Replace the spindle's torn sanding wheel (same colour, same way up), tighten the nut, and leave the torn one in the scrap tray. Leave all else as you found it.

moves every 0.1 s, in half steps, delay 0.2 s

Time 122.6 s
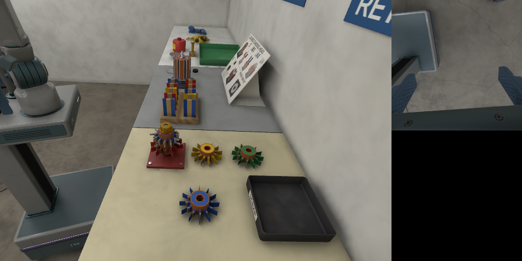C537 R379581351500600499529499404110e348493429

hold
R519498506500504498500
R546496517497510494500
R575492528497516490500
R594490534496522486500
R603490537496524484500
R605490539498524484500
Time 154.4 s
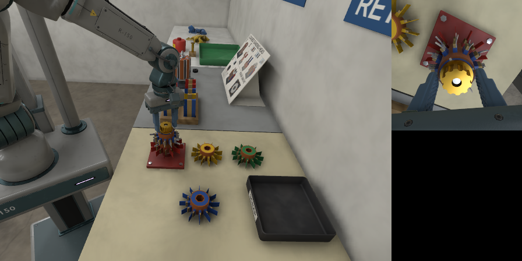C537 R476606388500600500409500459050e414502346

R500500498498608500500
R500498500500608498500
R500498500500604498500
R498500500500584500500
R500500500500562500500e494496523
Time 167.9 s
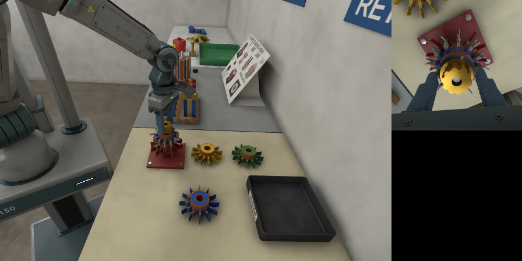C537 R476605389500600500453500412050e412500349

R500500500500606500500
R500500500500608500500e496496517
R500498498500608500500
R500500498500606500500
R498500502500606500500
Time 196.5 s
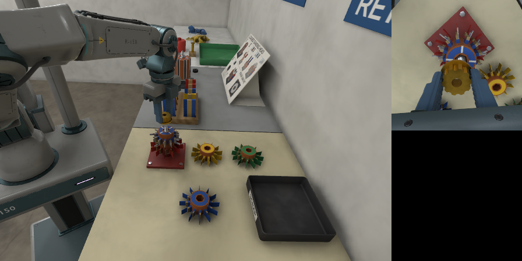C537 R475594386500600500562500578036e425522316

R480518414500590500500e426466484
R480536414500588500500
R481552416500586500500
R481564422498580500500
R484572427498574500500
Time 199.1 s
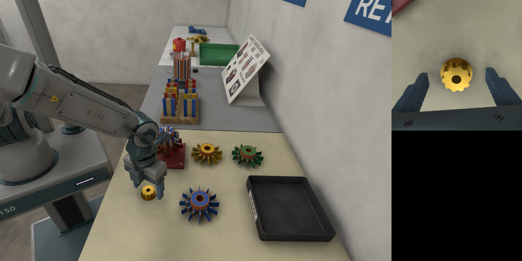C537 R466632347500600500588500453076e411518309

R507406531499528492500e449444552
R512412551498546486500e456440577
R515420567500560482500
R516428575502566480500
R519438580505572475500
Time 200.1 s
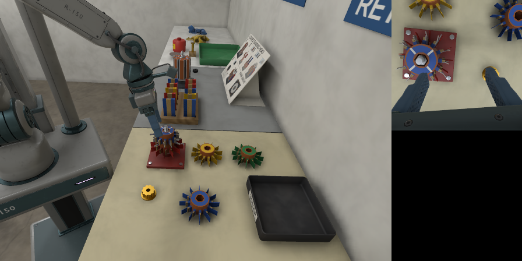C537 R473595377529596492510489401076e388492351

R511546541512538485500
R504558518505516493500
R500556504
R500544500
R500528500
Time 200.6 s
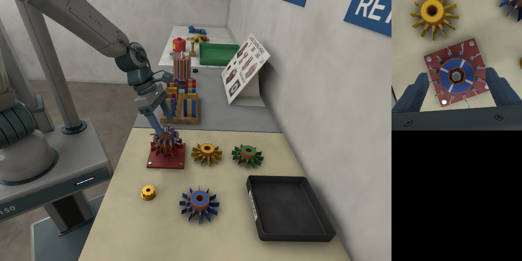C537 R476606389539592489473499404076e398494357

hold
hold
hold
R500500500500500500460
R500500500500500500460
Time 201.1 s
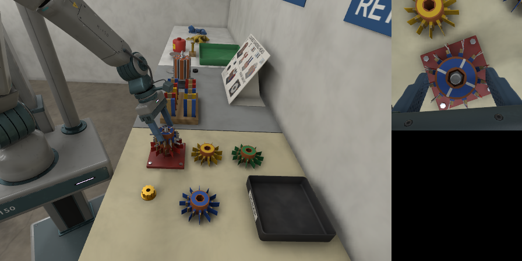C537 R476610389539592489473500404076e403496356

R500498500500500500460
R500498500500500498490
R500498500500500498490
R498482500500500500490
R498458500e466488498
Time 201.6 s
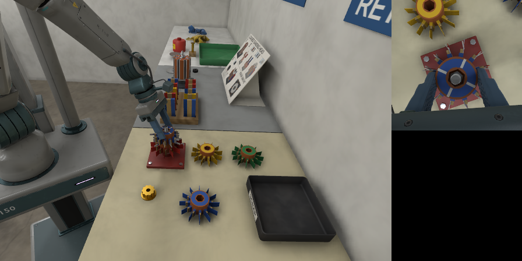C537 R476610389539591489473500404053e403496356

R498440498
R500436498
R498436500
R500436500
R521446488500498500500
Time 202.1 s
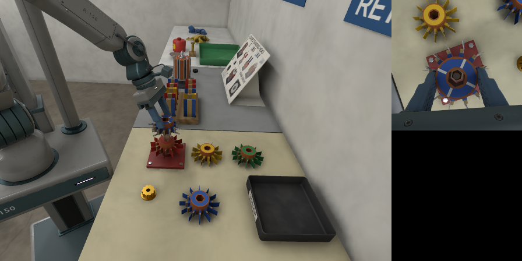C537 R476598389539591489473500404053e394493357

R547458473
R574480458502498500500
R589500446500496500500
R594514441500496500500
R596522443500496500500e586540436
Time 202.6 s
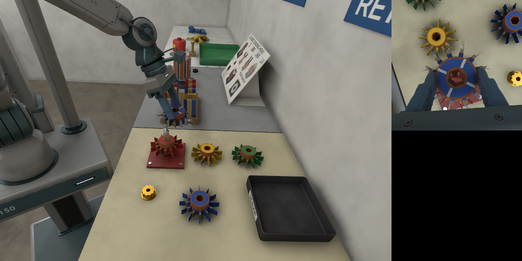C537 R488587382539591490475500403053e392493356

R594524443500496498500e582546441
R594526443500496498500
R594528443500496498500
R595530445500496498500
R594528443500496498500
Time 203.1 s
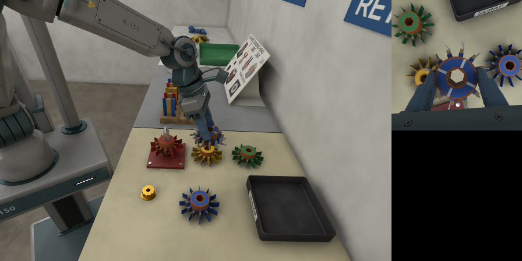C537 R513594367539592491479500402053e414504340

R594528443500496498500
R594528443500496498500
R595528445500496498500e565578473
R595526445500496498500
R595528445500496498500
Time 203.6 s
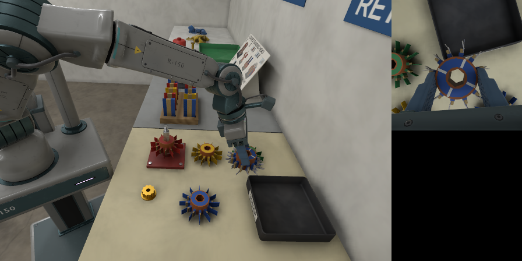C537 R538602351539592493482500402053e433521331

R591532448500496498500
R585538450500496498500
R564554461
R536570480
R515570494
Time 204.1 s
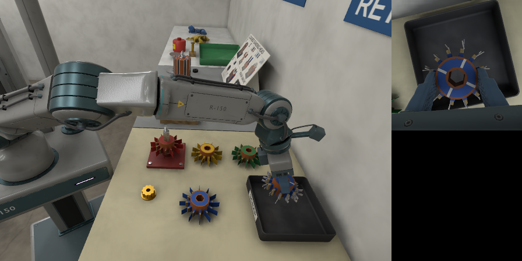C537 R562612337539592494486500401053e451545330

R506560499
R502546500
R498534500
R498518500
hold
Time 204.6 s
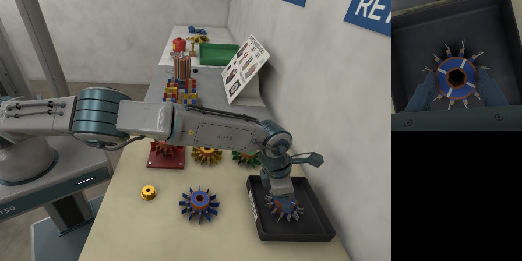C537 R565628335540591494486500401053e456556331

hold
R500502502502500500527
hold
hold
R500498500
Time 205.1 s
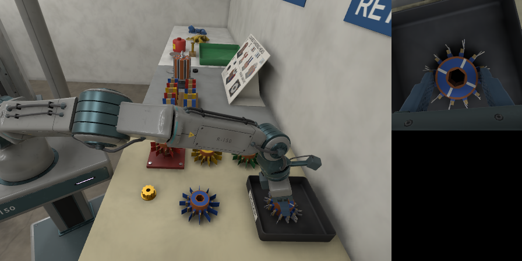C537 R565630336540591494486500401076e456557330

R500490500
R500468500e496492496
R488448499500500502500
R454446499501500508500
R422460501502502516500
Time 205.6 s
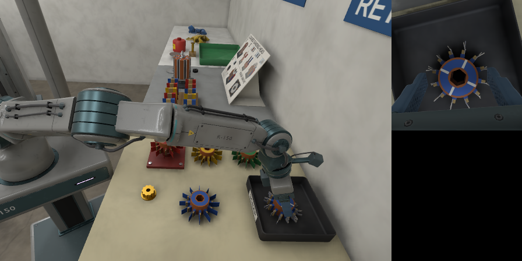C537 R565626336540591495486500401080e456556330

R404478503504502520500
R396494503504502522500
R392502502504502522500e452450467
R392502504504502522500e453456471
R392502502505502524500e453458477
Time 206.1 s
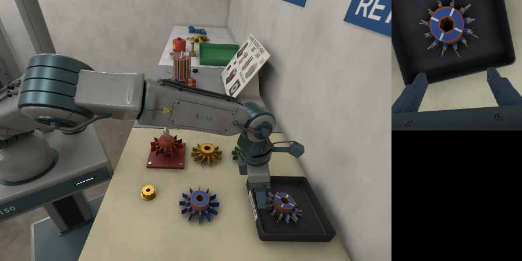C537 R543619336526596496484500401080e445540323

R392502504503502524500e456460481
R394502504502504522500
R400502501504504522500
R420502501504502518500
R446502502501500512500
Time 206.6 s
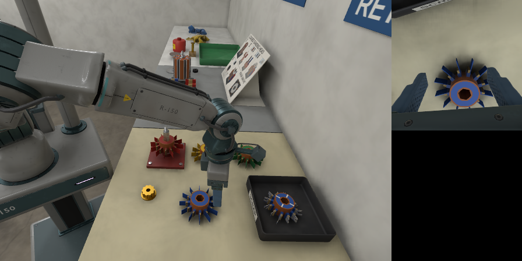C537 R514619337508600498481500402080e432528317

R474502503
hold
hold
hold
R498520498502500502500
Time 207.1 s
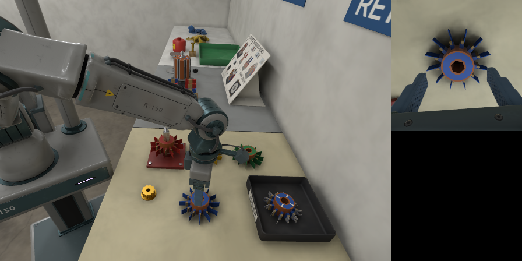C537 R505619337501600500481500402080e427524316

R496538496
R498544498
R500538500
R500532500e511518493
R500528500e507516493
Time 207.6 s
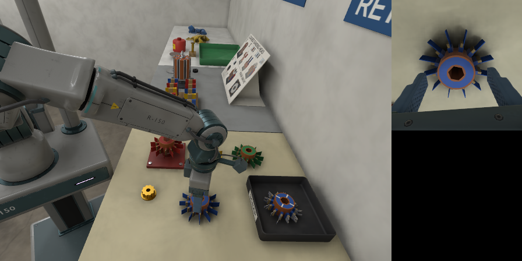C537 R504627337500600501481500402080e429527315

R498516500e504508498
Re502502500
hold
R500500500
R500500500500500500460
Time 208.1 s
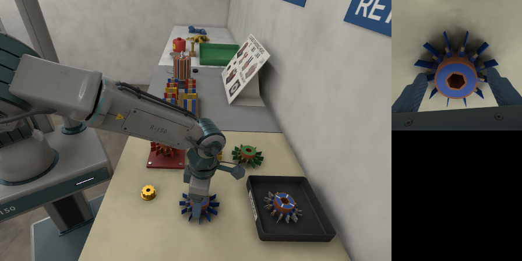C537 R504631337500600500481500402080e431530314

R500500500500500500460
R500500500500500500460
R500500500500500500490
R500494500500500500490
R500472500500500500490
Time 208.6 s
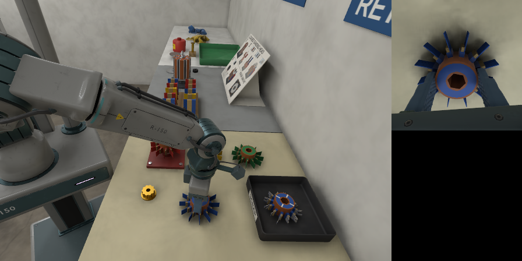C537 R504632337500600500481500402053e431530314

R500444500
R498418504
R493406511500498500500
R481412532500492500500e468458518
R468426556500484500500e468460520
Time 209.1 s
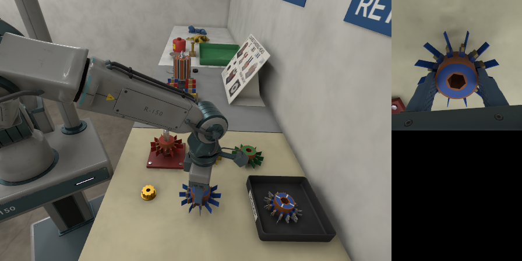C537 R504618337500600500481500402053e428525316

R461438571500480500500
R458444575500480500500
R456446577500480502500
R456448579500478502500
R457452581500478500500e475472529
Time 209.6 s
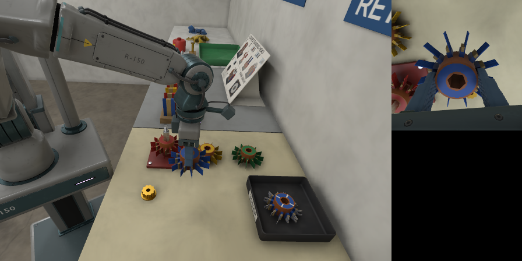C537 R495600353500600500496500400053e419513323

R455456581500478500500
R455464583500478500500
R453476588500476502500
R453494586500476502500e499488524
R460512575500480500500e506496517
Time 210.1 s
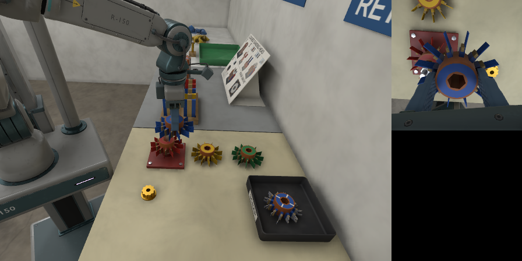C537 R483589376500600500517500401053e412505331

R475530545502488500500
R490538519
R498526502
R500510498500500500500
hold
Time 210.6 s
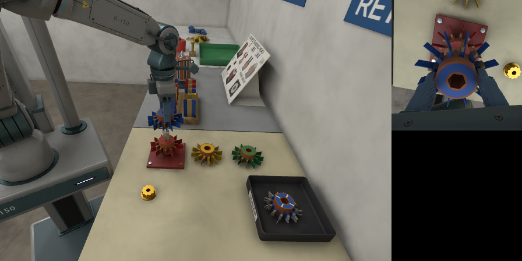C537 R476595389500600500529500404053e413504336

R500498500
R500500500
R500512500
R500526500500498500500
R500532500
R500532500
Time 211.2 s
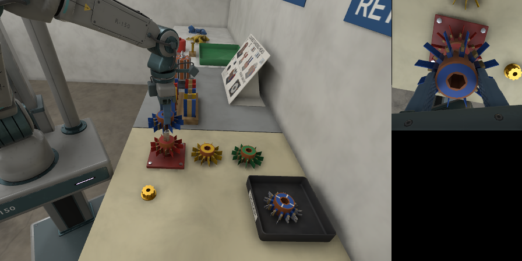C537 R476596389500600500529500404053e414505336

R498528500
R500526500
R500530500
R500536500
R500534500
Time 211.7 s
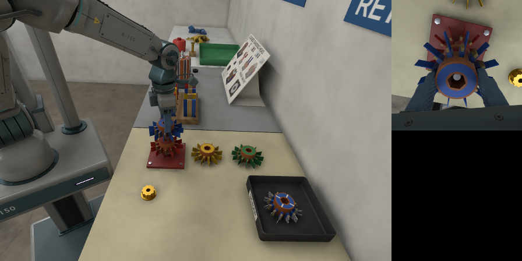C537 R476605389499600500530500405053e418507336

R500524500
R500512500
hold
hold
R500504500500500500517
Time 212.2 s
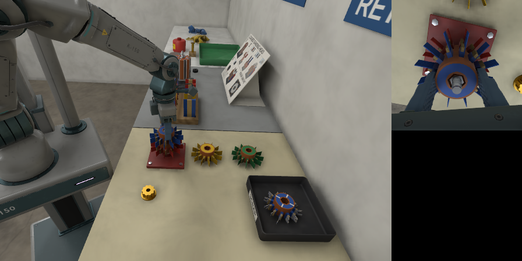C537 R476611389500600500530500405053e422509336

hold
hold
hold
R500484498e493498493
R500456500
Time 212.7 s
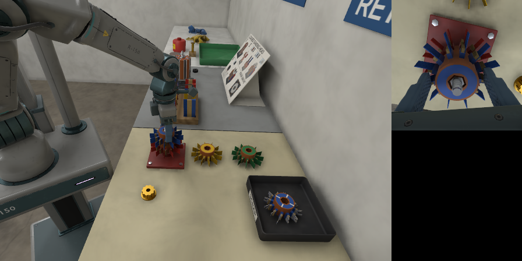C537 R476612389499600500530500405070e422510336

R497430492500496500500
R493418477500486500500
R486436449500470500500e448484465
R481472420500450500500
R477508402500438500500
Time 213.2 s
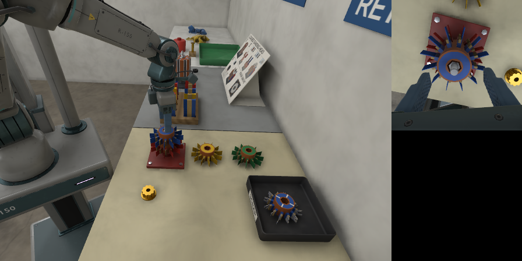C537 R476599387500600500534500406070e414506334

R475530400500438502500
R478548408500442502500
R481564418500448500500e488544425
R484578427500456500500e497546432
R485586437500462500500e504546443
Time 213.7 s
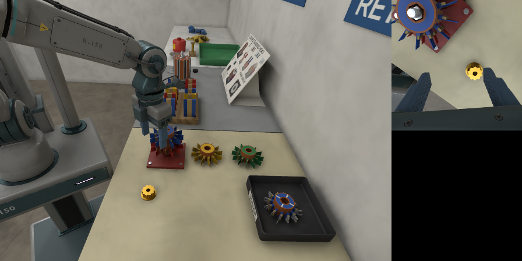C537 R470601363499600500576501435070e404510316

R486580449498468500500e507542455
R490562463498476500500
R493538477500486498500
R497516490
hold
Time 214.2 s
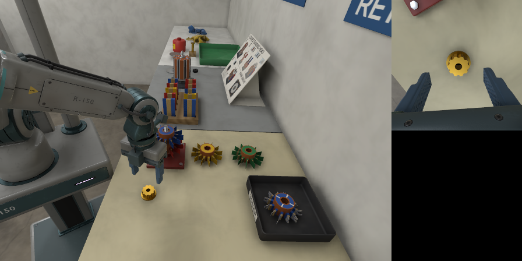C537 R466621348499600500593501464070e405521301

hold
hold
R500520500500512500488
R500540500500522500500
R502548500498520500500
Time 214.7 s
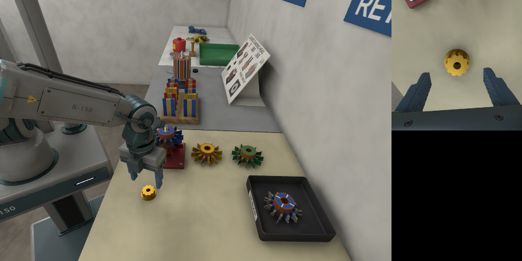C537 R466623346500600500594500466070e405522300

R500542500500514500500
R500534500
R500528500500502500500
R500516500e511512495
hold
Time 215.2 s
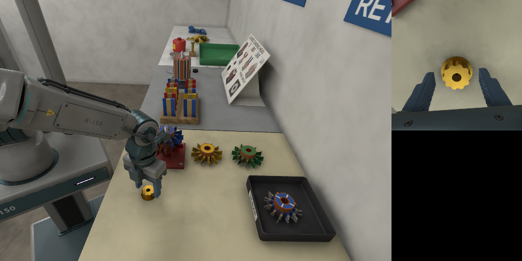C537 R466634346500600500588500453058e411525301

R498500498
hold
R500500500500500500460
R500500500500500500460
R500500500500500500460
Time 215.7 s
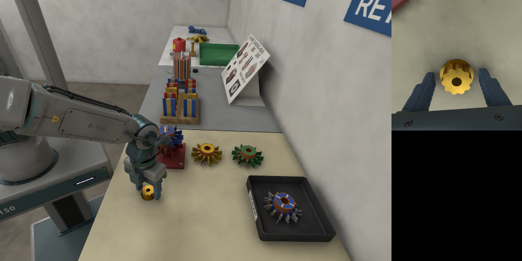C537 R466636346500600500588500453058e412526300

hold
R500494500
R500472500
R500442500
R498416502500496500500
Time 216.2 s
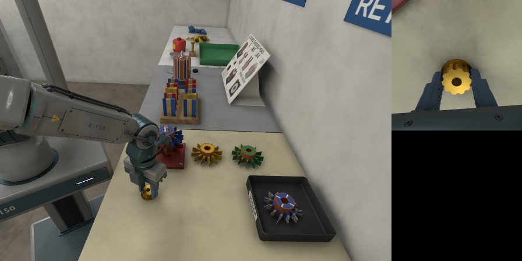C537 R466635346500600500588500453036e412526300

R501402510500488500500e455468509
R507402527500464500500e474484505
R511410547500438502500e498498502
R515422561500420502500e520510500
R515430565500412500500e534518500
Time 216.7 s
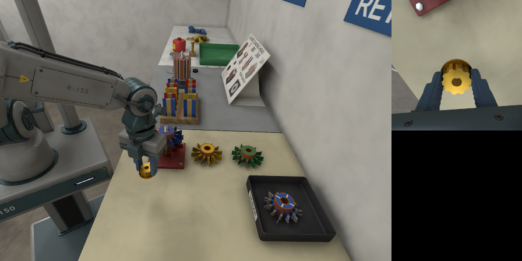C537 R467612350500600500595500470036e402518303

R515440565500410500500e544522501
R515452567500412500500e553526506
R515464567500412500500
R515474565500412500500
R515484565500412500500
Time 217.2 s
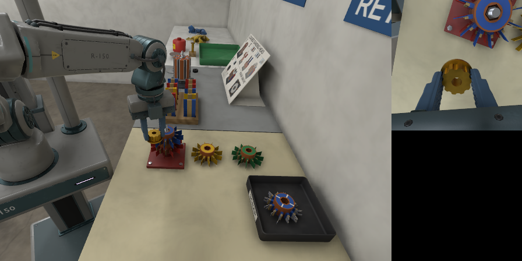C537 R471596368500600499587500549036e412523303

R515492567502412500500e569540521
R517504565502412500500e571546524
R514516559500418500500e565544527
R508530539500448500500
R502540516500478500500
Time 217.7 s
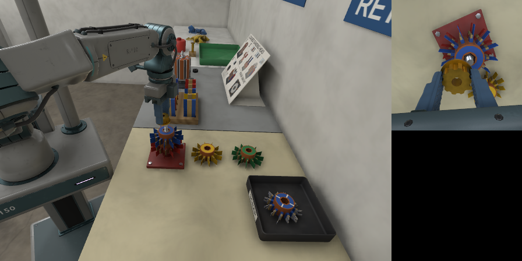C537 R475594385500600500524500597036e429532309

R500528502
R500510500
hold
hold
R498506500
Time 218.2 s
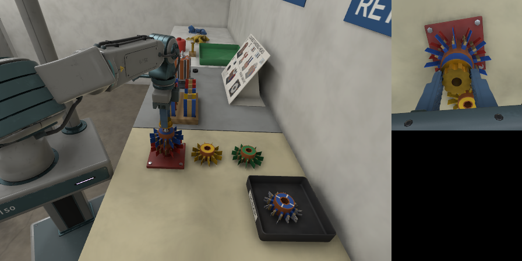C537 R476601389500600499507501600036e436538312

R498514500
R500518500
R500518500
hold
hold
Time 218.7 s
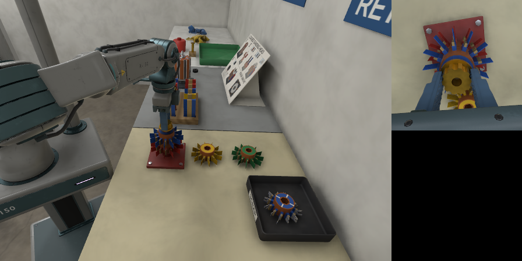C537 R476604389500600500508500600036e436539311

hold
R500502498500518500500
R500502498500540500500e492488503
R500502498500570500500
R500500498500594500500e481460514
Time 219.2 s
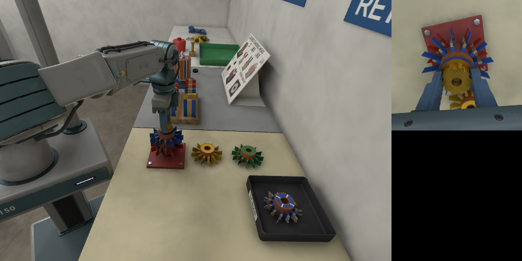C537 R476605389500600500516500599036e436538312

R500500498500606500500
R498500498500610500500e475452525
R498500498500610500500
R498500498500608500500
R498500500500608500500e475452533
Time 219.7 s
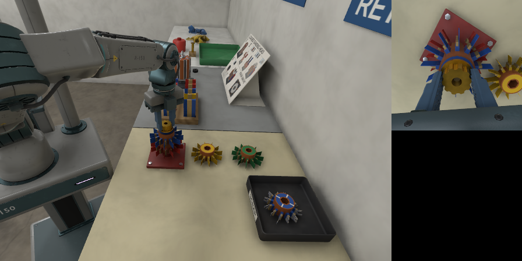C537 R476605389500600500587500549036e431528316

R498500500500610500500
R498500500500610500500e474456539
R500500498498608500500
R500500498498608500500
R500500498498608500500e475464545
